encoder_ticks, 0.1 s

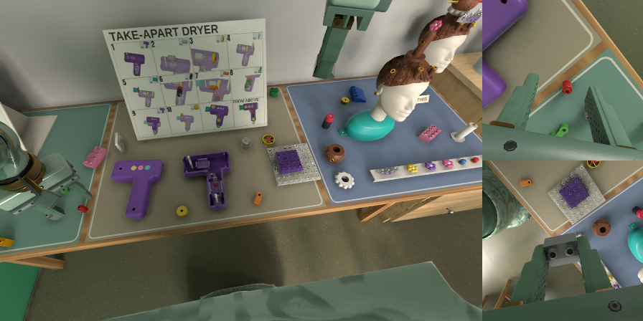R joints 124 43 -91 110 155 -123 45, 436 -181 352, 0 0 -100, 91 -41 0, 31. L joints 100 73 -111 123 104 -86 -68, 389 332 94, 0 0 -100, -56 83 0, 50. Torso joints 284. Base. Head -9 57. Camera 157 -10 545, 53 -8 -84, -15 -99 0
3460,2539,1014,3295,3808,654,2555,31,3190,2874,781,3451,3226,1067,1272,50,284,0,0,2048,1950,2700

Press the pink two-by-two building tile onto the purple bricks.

3460,2539,1014,3295,3809,654,2556,0,3186,2957,794,3406,3241,1062,1202,50,284,0,0,2048,1950,2700
